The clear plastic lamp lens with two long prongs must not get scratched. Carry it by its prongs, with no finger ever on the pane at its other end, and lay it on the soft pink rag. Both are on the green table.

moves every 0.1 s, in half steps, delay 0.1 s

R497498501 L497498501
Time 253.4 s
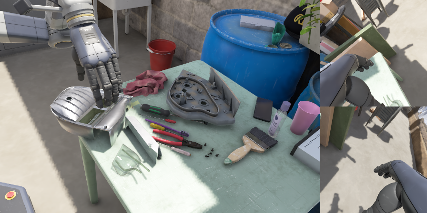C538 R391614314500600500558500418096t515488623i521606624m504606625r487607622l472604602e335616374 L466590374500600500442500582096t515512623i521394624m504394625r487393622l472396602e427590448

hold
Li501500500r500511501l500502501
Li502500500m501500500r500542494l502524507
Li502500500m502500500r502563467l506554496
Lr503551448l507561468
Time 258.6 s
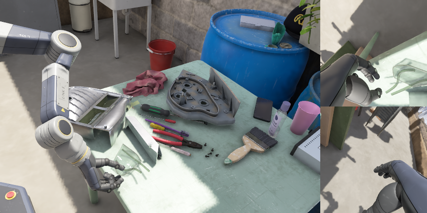C538 R391614314500600500558500418096t515488623i521606624m504606625r487607622l472604602e335616374 L481665372585539535515418555018t515470625i524437625m507436625r490460566l479461559e429601438

L524508521
L527510520501500498500
L527512518
L524510515
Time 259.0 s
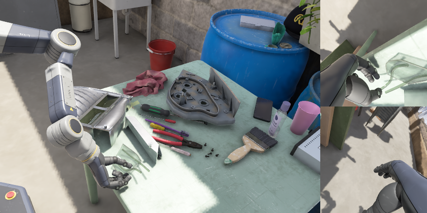C538 R391614314500600500558500418096t515488623i521606624m504606625r487607622l472604602e335616374 L487667377585538536514417554018t515470625i524437625m507436625r490460566l479461559e428600440

L521508514
L518506510
L514504507
L509502503
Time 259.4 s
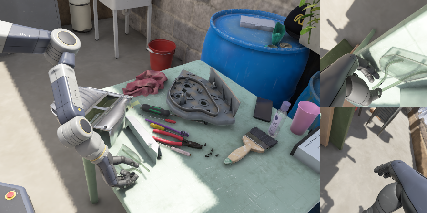C538 R391614314500600500558500418096t515488623i521606624m504606625r487607622l472604602e335616374 L492670379585538536514417554018t515470625i524437625m507436625r490460566l479461559e428600440

L503500503
L501500503
hold
hold
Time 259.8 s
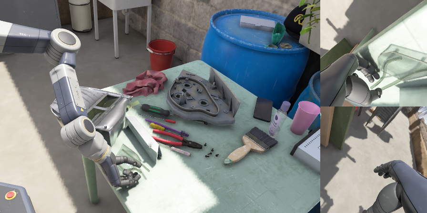C538 R391614314500600500558500418096t515488623i521606624m504606625r487607622l472604602e335616374 L493670380585538536514417554018t515470625i524437625m507436625r490460566l479461559e428600440

hold
L496498499
Lt500495500i500504500m500504500
Lt500494500i500505500m500505500
Li500505500m500505500
Lt500495500i500506500m500505500
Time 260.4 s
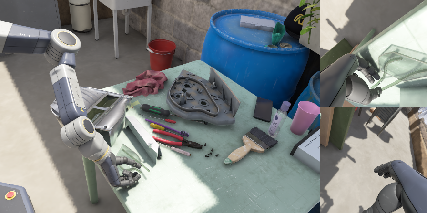C538 R391614314500600500558500418096t515488623i521606624m504606625r487607622l472604602e335616374 L493670380585538535514417554012t515466625i524440626m507439625r490460566l479461559e428600440

Lt500495500i500506500m500505500
Lt500499500i500501500m500505500
Lt500500499m500506500
Lt500493498i499505499m500502499
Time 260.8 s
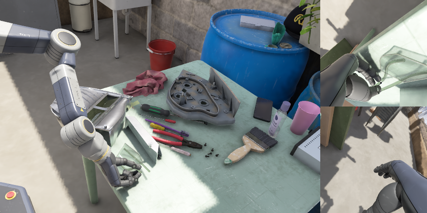C538 R391614314500600500558500418096t515488623i521606624m504606625r487607622l472604602e335616374 L493670380585538535514417554005t515464625i524444626m507445626r490460566l479461559e428600440

Lt501488496i499507498m499502498r500500497l500500498
Lt501488497i499506498m499501498
Lm499503498r500500497l501500497
Lt501491497r500500497
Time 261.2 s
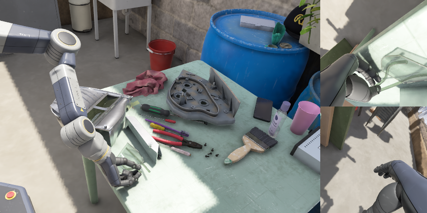C538 R391614314500600500558500418096t515488623i521606624m504606625r487607622l472604602e335616374 L493670380585538535514417554003t515463625i524445626m506445625r490460564l479461558e428600440

Lr500500497l501499498
L498494499r500500497l500500498
L498490499
L497482501r500499498l500499498
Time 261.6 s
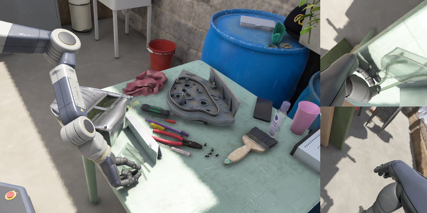C538 R391614314500600500558500418096t515488623i521606624m504606625r487607622l472604602e335616374 L493670379585538535514417554003t515463624i524445626m506445625r490460560l479460555e429600440

L497476501
L497470501
L498470499r500499499l500499499
L498480499
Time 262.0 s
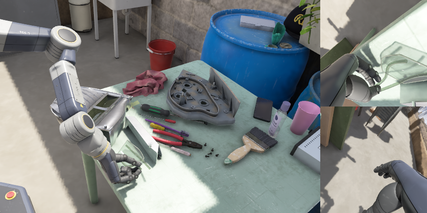C538 R391614314500600500558500418096t515488623i521606624m504606625r487607622l472604602e335616374 L493665380585538535514417555003t515463624i524445626m506445625r490459559l479459553e429597441

hold
Lt500491498r500499499
hold
L497496501
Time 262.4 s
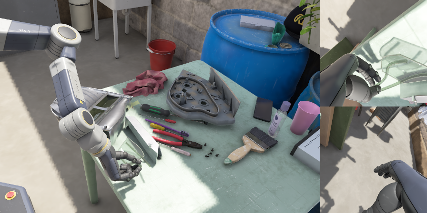C538 R391614314500600500558500418096t515488623i521606624m504606625r487607622l472604602e335616374 L493663380585538535514417555003t515463625i524445626m506445625r490458558l478459552e429597442

L497484501503498497500e507488498
L497468501505498493500
L497446501506496489500
L499428510508492488500
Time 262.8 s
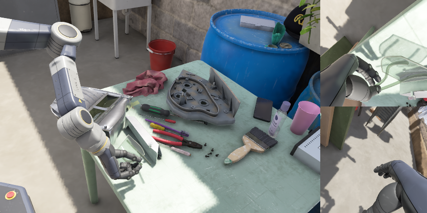C538 R391614314500600500558500418096t515488623i521606624m504606625r487607622l472604602e336616374 L493660380586535537512416553003t515463625i524445626m506445625r490458558l478459552e430595441

L501416526509490486500
L505414544510490484500
L508426567509488486500
L511442582508484488500
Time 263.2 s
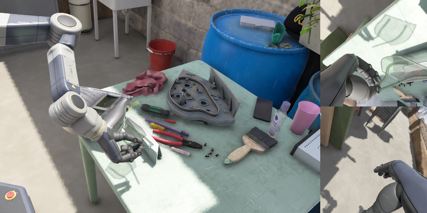C538 R391614314500600500558500418096t515488623i521606624m504606625r487607622l472604602e336616374 L494641387586523545498412547003t515463625i524445626m506445625r490458558l478459552e429586447

L513458594505484493500e467468550
L514468598501486496500e460470552
L514478603501488498500
L514484603500488500500
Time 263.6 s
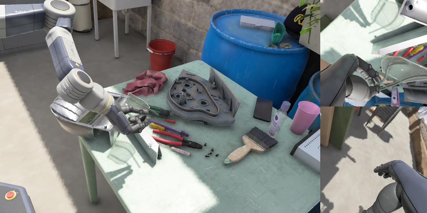C538 R391614314500600500558500418096t515488623i521606624m504606625r487607622l472604602e335616374 L497633406582518554490411545003t515463625i524445626m506445625r490458558l478459552e423581455

L514488603500486500500
L514492603500486500500
L514496603498486499500e475444523
L514500603498486499500e491400507
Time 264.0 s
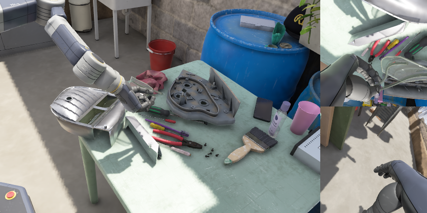C538 R391614314500600500558500418096t515488623i521606624m504606625r487607622l472604602e335616374 L500630429576518562486411543003t515463625i524445626m506445625r490458558l478459552e413578464

L514502605500486500500e494400498
L514504605498486499500e496428492
L514508603497486501500e499452491
L514510603497488501500i498506498m500503499e500474494
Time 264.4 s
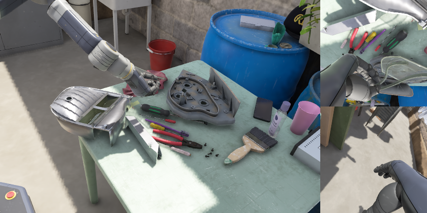C538 R391614314500600500558500418096t515488623i521606624m504606625r487607622l472604602e336616374 L504632455568518571480412542003t515463625i524445626m506445625r490458558l478459552e412556464

L515516601500488500500e503496497
L514520603500488500500e504510499
L514526598498490499500e506524502
L513530596498490499500
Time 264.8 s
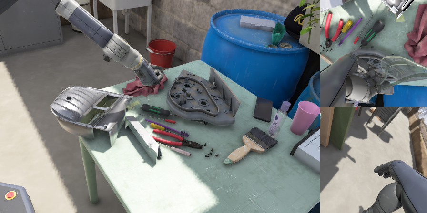C538 R391614314500600500558500418096t515488623i521606624m504606625r487607622l472604602e336616374 L508636478561519577476412541003t515463625i523445626m506445625r490458558l478459552e412558464

L511538589500492500500
L509546577500496500500
L505548557
L502546537
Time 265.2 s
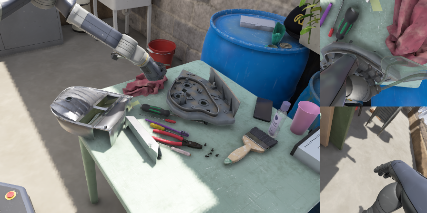C538 R391614314500600500558500418096t515488623i521606624m504606625r487607622l472604602e336616374 L511645496557519580474412540003t515463625i523445626m506445625r490458558l478459552e414568464

L498538518
L496526505
L496510499
L496502499
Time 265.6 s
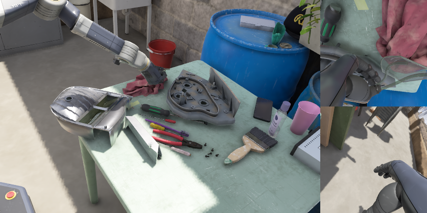C538 R391614314500600500558500418096t515488623i521606624m504606625r487607622l472604602e336616374 L511653500558519579474412540003t515463625i523445626m506445625r490458558l478459552e415573463

hold
hold
L496504499497502503500
L496512501494504504500
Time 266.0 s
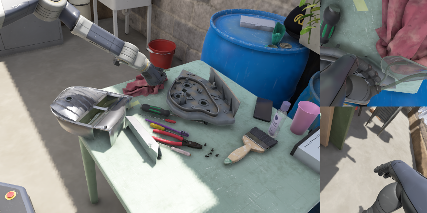C538 R391614314500600500558500418096t515488623i521606624m504606625r487607622l472604602e336616374 L511654500558521579475412541003t515463625i523445626m506445625r490458558l478459552e415573463

L496518501489506507500
L497524501484508509500
L497524501484508509500
L496522501484508509500
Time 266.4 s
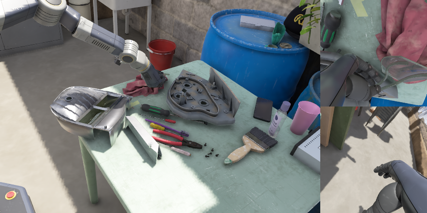C538 R391614314500600500558500418096t515488623i521606624m504606625r487607622l472604602e336616374 L512658500560530574482415550003t515463625i523445626m506445625r490458558l478459552e414577464

L496518501487508506500
L496514501492506504500
L496510501495504502500
L498506499497504503500
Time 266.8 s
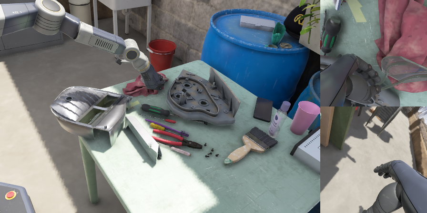C538 R391614314500600500558500418096t515488623i521606624m504606625r487607622l472604602e336616374 L511663500562539568488419557003t515463625i523445626m506445625r490458558l478459552e412585464

hold
L498498499500500500500
hold
hold
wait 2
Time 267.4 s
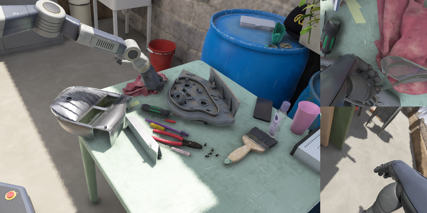C538 R391614314500600500558500418096t515488623i521606624m504606625r487607622l472604602e336616374 L512664500562540567489419558004t514463625i524445626m506445625r490458558l478459552e412587463

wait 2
Lt500496499i500503499m500501499
Lt500501500i500499500m500499500
Lt500502500i500498500m500498500
Lt500503500i500497500m500497500
Lt500504500i500496500m500496500
Lt500507500i500492500m500492500r500500502l500500502
Lt500509499i500490500m500490500r500503503
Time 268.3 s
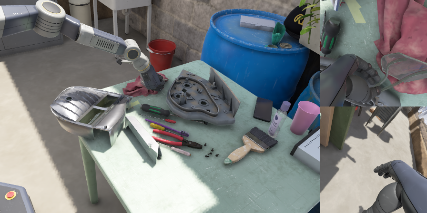C538 R391614314500600500558500418096t515488623i521606624m504606625r487607622l472604602e336616374 L512664500562540567489419558010t514466625i524442626m506442625r490458558l478459552e412587463

Lt501506499m500493500r500503504l501503503
Lr500502504l500501503
Lr500500502l500500503
Lr500500502l500500503
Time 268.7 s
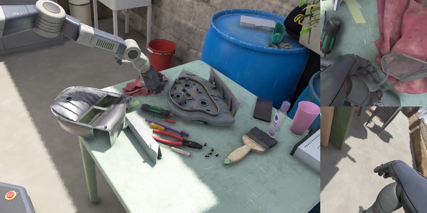C538 R391614314500600500558500418096t515488623i521606624m504606625r487607622l472604602e336616374 L512664500562540567489419558027t515474624i524432626m506432625r490461562l479461556e412587463

Lr500500502l500500502
hold
Ll500500501e494518498
Lr500499502l501501501e490530499
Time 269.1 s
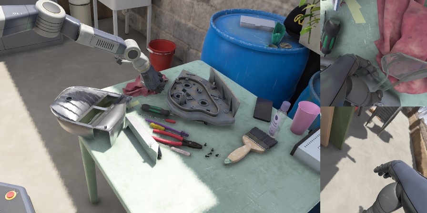C538 R391614314500600500558500418096t515488623i521606624m504606625r487607622l472604602e336616374 L512664500562540567490419558027t515474624i524432626m506432625r490461565l478460559e412587463

Le489534496
Le491534495
Le493536491
Le493536489
